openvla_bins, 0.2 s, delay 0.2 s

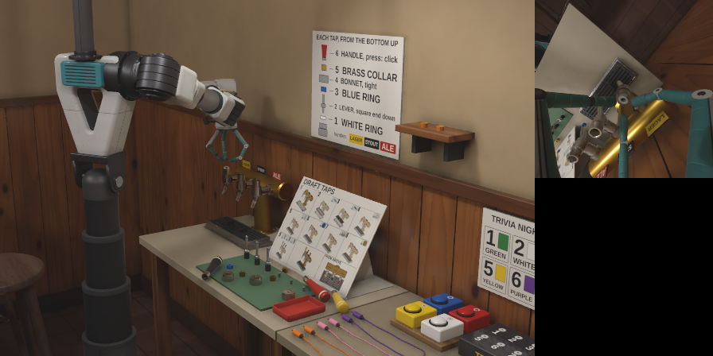R -153 -43 2708, 0 97 25, 75 -16 63, 28, tips 0 -20 168, 18 10 167, -18 10 168. Base. Camera 882, 0 -97 -25

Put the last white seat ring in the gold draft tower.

128 133 127 128 128 128 41 128 128 128 128 128 128 128 128 128 128 128 128
